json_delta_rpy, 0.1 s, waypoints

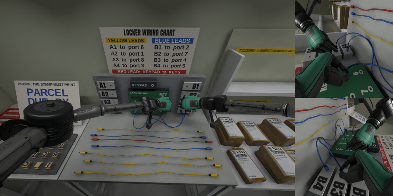R 631 -225 129, 75 -1 -67, 2 100 1, 1, tips 13 35 125, 16 57 126, 6 44 68, -10 41 61, -21 40 55. L 635 -98 119, 76 -1 -64, 2 100 0, 2, tips 15 -32 125, 16 -54 126, 7 -43 68, -10 -41 61, -21 -40 55. Base. Head 0 36. Camera 110 0 609, 78 0 -63, 0 -100 0

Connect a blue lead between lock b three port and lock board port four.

{"right": {"position": {"x": 2.0, "y": 0.0, "z": -1.0}, "rotation": {"roll": 0.0, "pitch": -0.2, "yaw": 0.0}, "grip": 0.00, "thumb": {"thumb_x": 1.0, "thumb_y": 8.6, "thumb_z": -2.5}, "index": {"index_x": 1.6, "index_y": -9.6, "index_z": -3.3}, "middle": {"middle_x": 0.0, "middle_y": -0.1, "middle_z": -1.0}, "ring": {"ring_x": 0.0, "ring_y": 0.1, "ring_z": -0.6}, "little": {"little_x": 0.0, "little_y": 1.0, "little_z": -0.9}}, "left": {"position": {"x": 2.2, "y": -0.1, "z": -0.4}, "rotation": {"roll": 0.0, "pitch": -0.3, "yaw": 0.1}, "grip": 0.00, "thumb": {"thumb_x": 1.8, "thumb_y": -11.3, "thumb_z": -2.9}, "index": {"index_x": 0.6, "index_y": 2.6, "index_z": -1.7}, "middle": {"middle_x": 0.0, "middle_y": -1.0, "middle_z": -1.5}, "ring": {"ring_x": 0.0, "ring_y": -1.1, "ring_z": -1.5}, "little": {"little_x": 0.0, "little_y": 0.0, "little_z": -1.4}}, "base": {"forward": 0.3, "left": 0.4, "turn_left": 0.0}, "head": {"pan": 1.0, "tilt": 0.0}}
